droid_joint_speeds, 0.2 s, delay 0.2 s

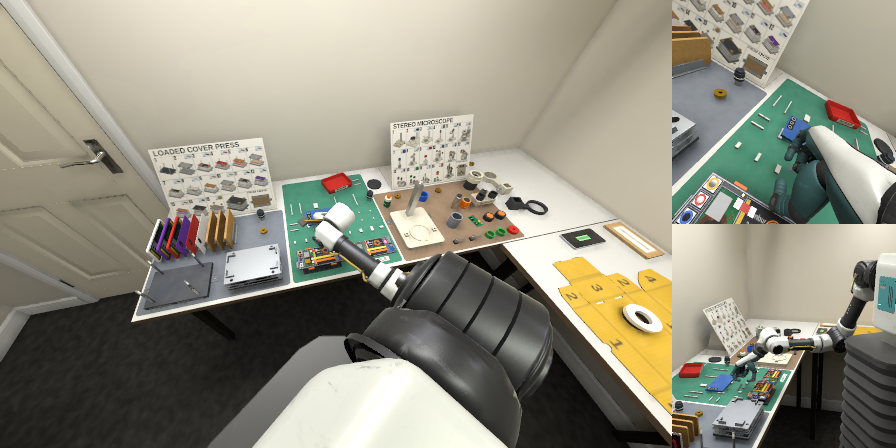R joints -1 27 99 14 -61 42, 457 -394 833, 9 19 -98, 86 -51 -1, 14, tips 17 27 107, 18 68 108, 7 43 75, -10 40 66, -21 39 60. Torso joints 405. Base. Head -47 49. Camera 48 -63 1505, 45 -48 -76, -73 -69 0

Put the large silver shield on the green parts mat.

[0.02, -0.42, 0.05, -0.41, -0.23, -0.07, 0.86, 0.000, 0.000, 0.000, 0.000, 0.000, 0.000, 0.000, 0.000, 0.000, 0.000, 0.000, 0.000, 0.000, 0.000, 0.000, 0.000, 0.000, 0.000, 0.00, 0.00, 0.00]
